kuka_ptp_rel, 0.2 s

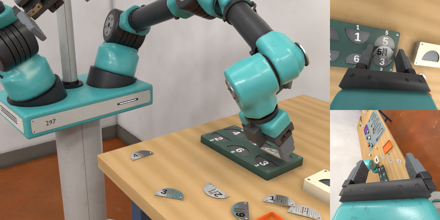R joints -6 2 119 69 -14 140, 552 -285 346, 89 1 -45, -31 -72 -63, 94. L joints -13 69 48 129 -80 115, 775 86 54, 5 52 -86, 100 -9 0, 57. Camera 1185 -572 428, -71 60 -37, 64 77 1

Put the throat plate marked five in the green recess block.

L: PTP_REL {A1 0.97, A2 -0.18, A3 1.00, A4 -0.48, A5 1.18, A6 0.10}
L: GRIP(45.9)
